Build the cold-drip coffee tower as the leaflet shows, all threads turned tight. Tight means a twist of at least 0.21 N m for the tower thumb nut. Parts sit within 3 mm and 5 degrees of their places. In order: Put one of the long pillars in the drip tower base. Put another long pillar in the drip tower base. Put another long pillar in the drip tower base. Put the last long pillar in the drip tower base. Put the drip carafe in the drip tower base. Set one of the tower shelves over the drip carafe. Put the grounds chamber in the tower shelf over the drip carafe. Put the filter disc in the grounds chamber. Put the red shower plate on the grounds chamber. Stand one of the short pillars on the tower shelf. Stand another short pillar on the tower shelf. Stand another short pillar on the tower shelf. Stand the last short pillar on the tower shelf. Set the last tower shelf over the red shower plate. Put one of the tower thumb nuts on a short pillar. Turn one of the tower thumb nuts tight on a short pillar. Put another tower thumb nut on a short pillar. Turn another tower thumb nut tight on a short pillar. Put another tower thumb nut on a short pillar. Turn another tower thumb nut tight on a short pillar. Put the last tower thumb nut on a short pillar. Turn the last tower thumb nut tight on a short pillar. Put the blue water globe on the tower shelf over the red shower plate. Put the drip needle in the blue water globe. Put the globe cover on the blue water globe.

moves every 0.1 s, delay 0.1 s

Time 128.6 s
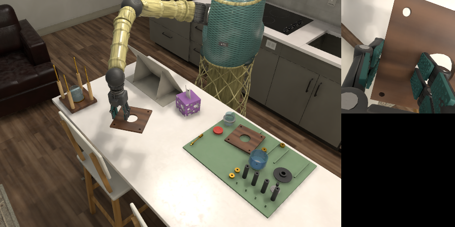C543 R437756524500600500596500472052e449666640

R445476512500511501500
R445477512500510501500
R446477511500508500500
R450479510500505500500
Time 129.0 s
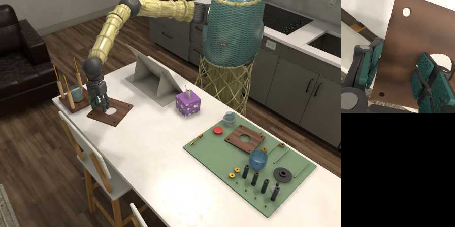C543 R412746529500600500590500456052e446667643

R457482509500503501500
R470486507500502501500
R482490504500502501500
R492495501
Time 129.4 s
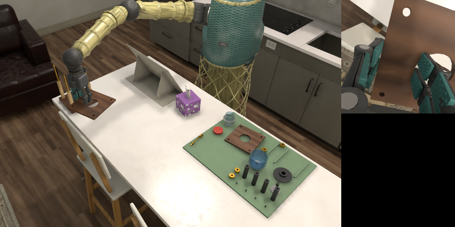C543 R393738533501600500587499450052e445672642

R499498500
hold
hold
hold
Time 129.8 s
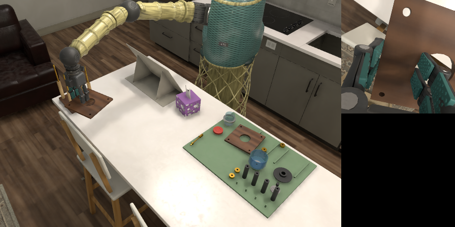C543 R390737534500600500586500449052e446672641

hold
hold
R502498500
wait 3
B500500496
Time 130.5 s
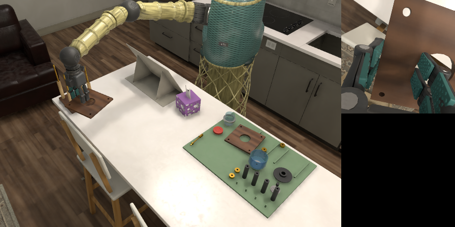C543 R391737534500600500586500449052e446672641

R501499500 B500500483
B500500467
R498498504 B500500452
R498498505 B500500441
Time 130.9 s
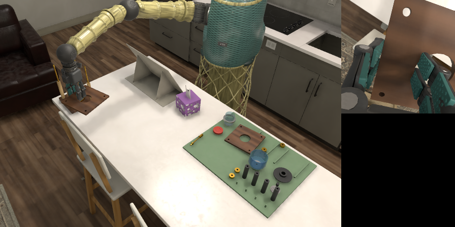C543 R382737544499600501583501445052e443672649

R499499503 B500500436
B500500437
B500500443
B500500454
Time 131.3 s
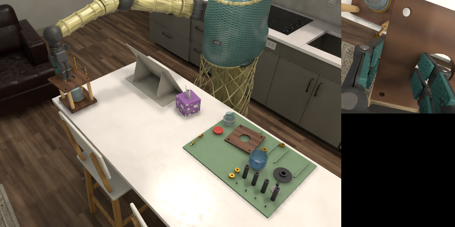C543 R353737590500600500572500430052e433672681

B500500469
R503498497 B500500485
R503498495
R503499495
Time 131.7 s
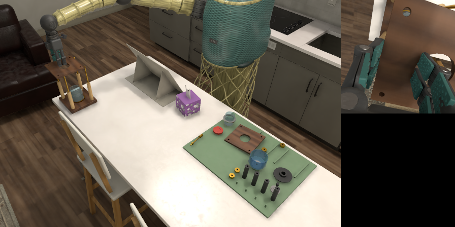C543 R343737616500600500564500423052e431672698

hold
hold
hold
hold
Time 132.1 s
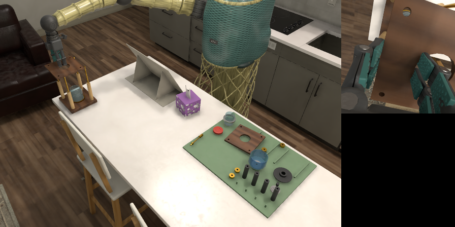C543 R343737615500600500564500423052e431672697

hold
hold
hold
R502500510
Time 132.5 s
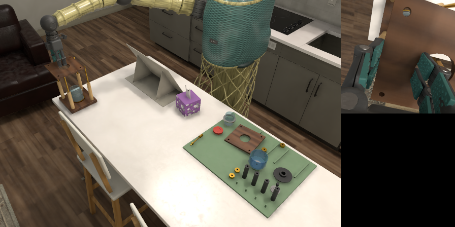C543 R343737615500600500564500423052e431672697

R502502519
R503503528499499499500
R503503530
R503506522
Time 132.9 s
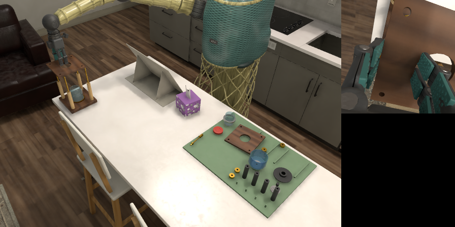C543 R344738622500600500565500424052e429669707

R502506512
R502504504
hold
hold
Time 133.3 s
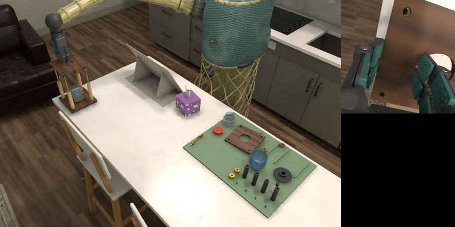C543 R344741629500600500565500424052e428668715

hold
hold
hold
R501501500500499500500
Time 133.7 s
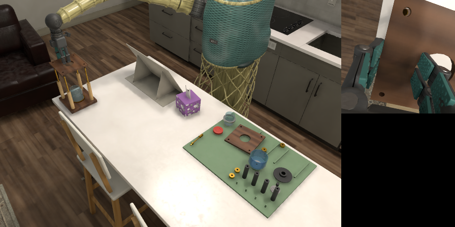C543 R344741629500600500565500424052e428668715

R501502500
R501504500
R501504500
R502502500500500502500
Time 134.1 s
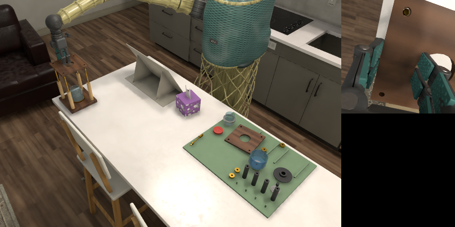C543 R344743629500600500566500425052e428669715

R502500500500500504500
R502500500500500503500
R502501500
R501504500
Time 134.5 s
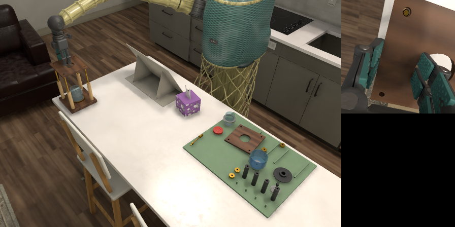C543 R345744629496600500565503424052e428668716

R501506500
R501506500499500498500
R500505499499500496500
R500503499
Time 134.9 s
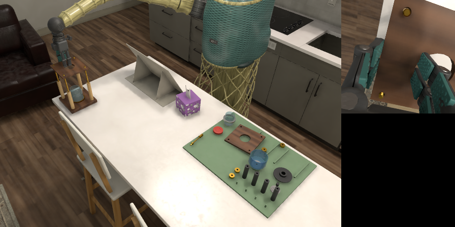C543 R344747629499600500565501424052e427669716

R501501499
hold
hold
hold
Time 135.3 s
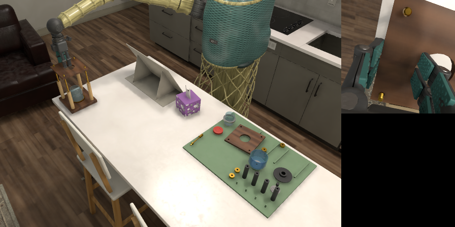C543 R344748629500600500566500424052e427671715

R501509499
R501521500
R500532500
R500539500
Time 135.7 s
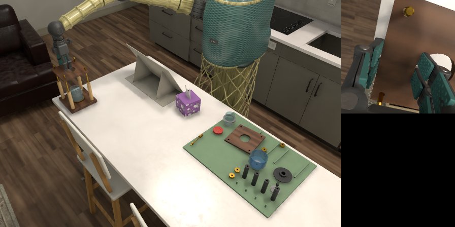C543 R344754629500600500565500424052e426673715

R501538499500500500500
R502531500
R502521500
R501514500
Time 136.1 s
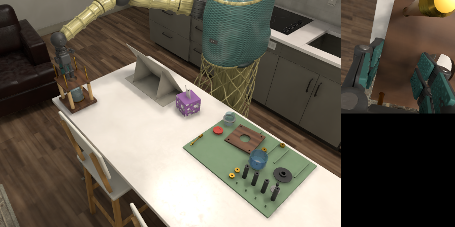C543 R344770629500600500565500424052e425680714

R501506500
R501501500
hold
hold
R501499499500500500524
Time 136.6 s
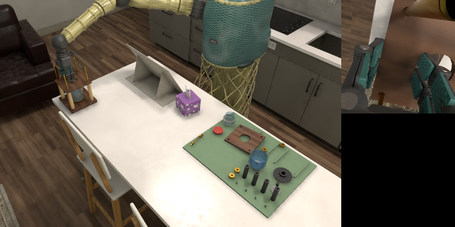C543 R344773629500600500566500424052e425682713

hold
hold
hold
hold
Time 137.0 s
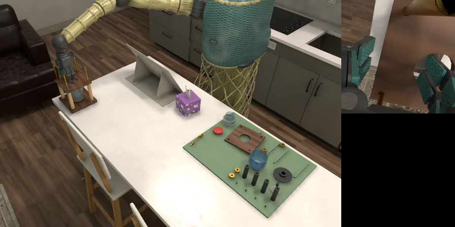C543 R344773629500600500566500424076e425682713

hold
R501492500
R501480500
R505465499500499500497
R511453498500498500500
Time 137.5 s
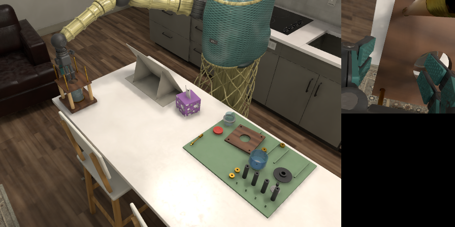C543 R344769629500600500565500424076e425681714

R518446496500496500500e507468511
R525445494500494500500e508466511
R534451491501491500500
R543462490501489499500
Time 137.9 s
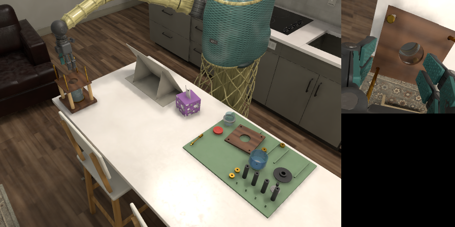C543 R351747627500600500570500428073e428668719

R551477488500487499500
R558491486500485499500
R561498485500484499500
R563500484500484499500
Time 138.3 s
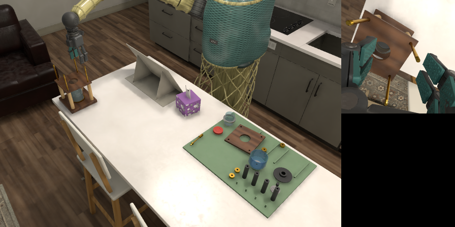C543 R372736622499600500583501444073e431657726

R559510485500485499500
R552527487500487499500
R545542489500489499500
R540549489500491499500
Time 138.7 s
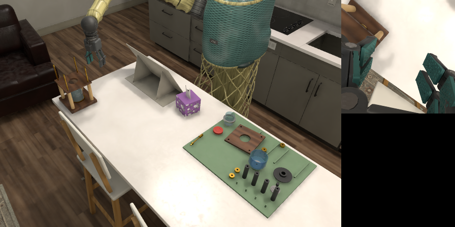C543 R398740616499600500593501463073e432654728

R537548490500493499500
R534542492500495499500
R528534494500497500500
R519523495500498500500
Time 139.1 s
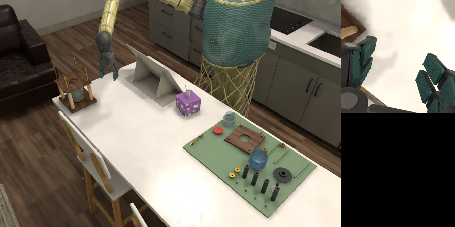C543 R414761612500600500597500474073e430659723

R511513497
R505505499
hold
hold
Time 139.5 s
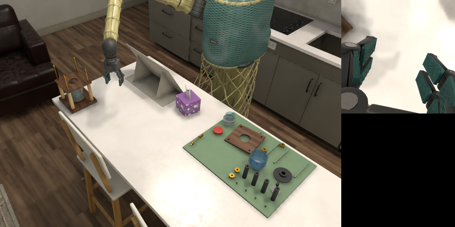C543 R419768611500600501597500476073e430661720

hold
B500500504
R500499500 B500500516
B500500533
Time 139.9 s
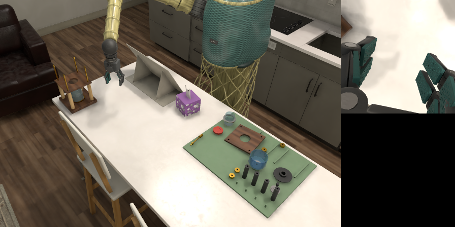C543 R420768610500600500597500476073e430661720

R502500497 B500500548
R503500496 B500500559
B500500564
R502499499 B500500563
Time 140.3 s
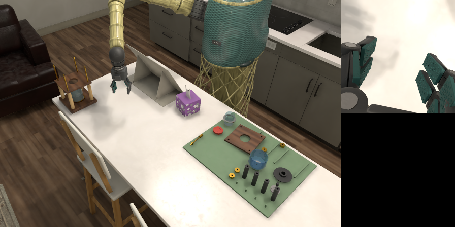C543 R436768585500600500599500490073e431661696

B500500557
R500500501 B500500546
B500500531
R499499502 B500500514
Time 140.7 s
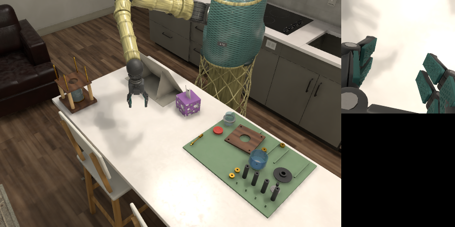C543 R460768558500600501600500507073e436660666

R498499503
hold
hold
hold
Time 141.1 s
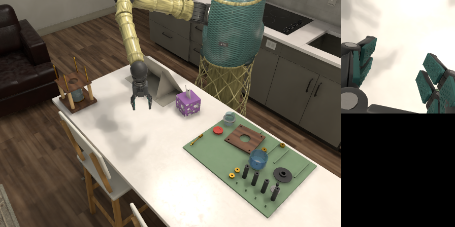C543 R464768555500600500600500509073e437661662

hold
hold
hold
hold
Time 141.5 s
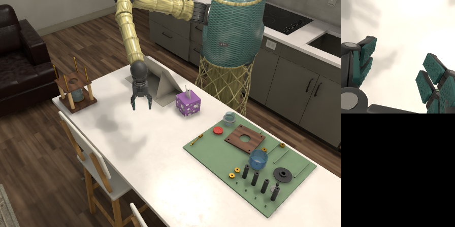C543 R464768555500600500600500509073e437661662

hold
R513501501500497500500
R527502503500493500500
R543503504500489500500
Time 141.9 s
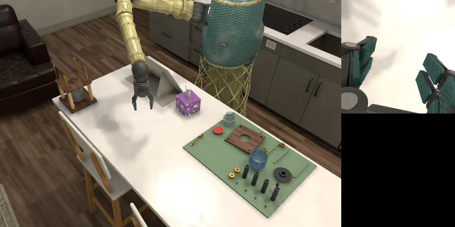C543 R467768556500600500599500513073e437660662

R555504505500487500500
R560506506500486500500
R561506506500485500500
R560505506500485500500
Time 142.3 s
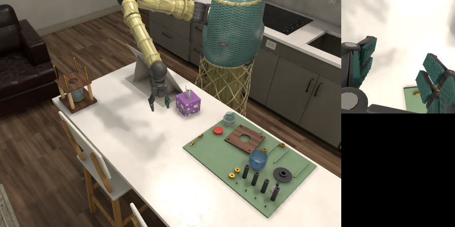C543 R491771558500600500595500533073e442658655

R560505506500485500500
R560506506500485499500
R560506505500485499500
R560505505500485500500
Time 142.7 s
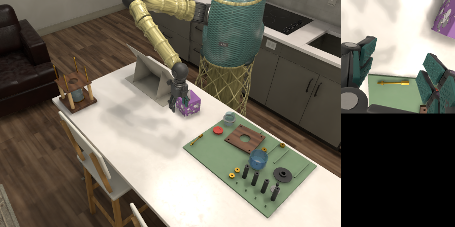C543 R518773561499600500584500554073e451656644

R561505506500484500500
R561506506500484499500
R560506506500485499500
R560506506500485499500
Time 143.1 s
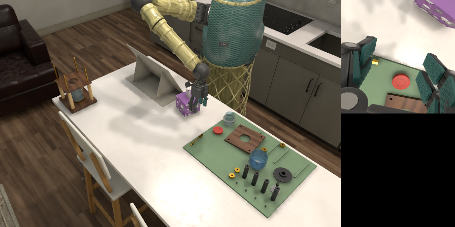C543 R544776563499600500569501572073e463655631

R560506506500486500500
R560506506500487500500
R559505506500489499500
R554504505500492499500
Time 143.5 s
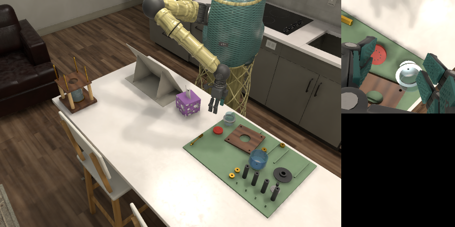C543 R571778566499600500552501585073e480656617

R546504504500494499500
R534504504
R522502503500498500500
R511500501
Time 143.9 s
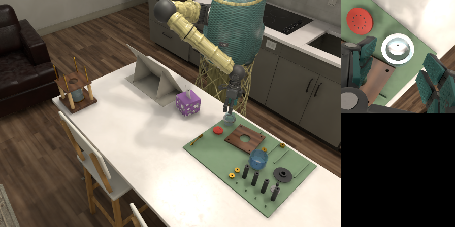C543 R589780568500600500546500589073e494658608

hold
hold
hold
hold
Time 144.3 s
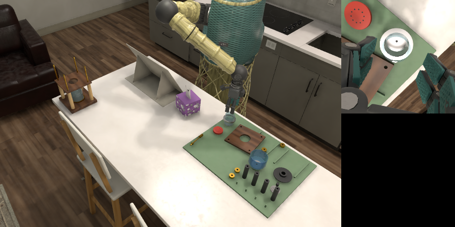C543 R591780568500600500545500589073e497658607

hold
R499500500
hold
hold
R500500500
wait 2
R500507500
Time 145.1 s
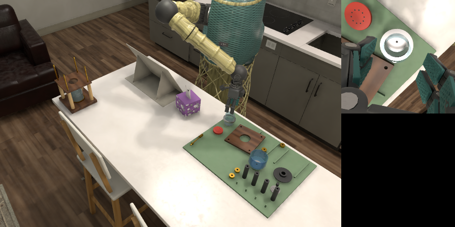C543 R591780568500600500545500589073e496658607

R499514499
R499522499
R500526499
R500526500
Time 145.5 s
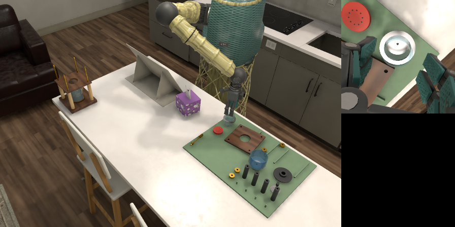C543 R590786567500600500545500589073e497661605

R500521500
R500516500
R500511500
R500505500
